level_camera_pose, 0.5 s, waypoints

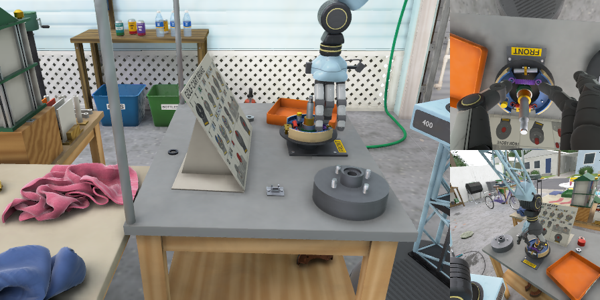R 294 436 1139, 0 100 0, -5 0 -100, 53, tips 0 -38 176, 30 102 173, 0 38 178, -30 102 173. Base. Camera 555, 0 44 90, 100 1 0
R574609535500600500495500400053t500500500i500500500m500500500r500500500 B500500500

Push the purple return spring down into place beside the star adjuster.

R574608535500600500494500400046t500504500i500522484m500495500r500522484 B499500500
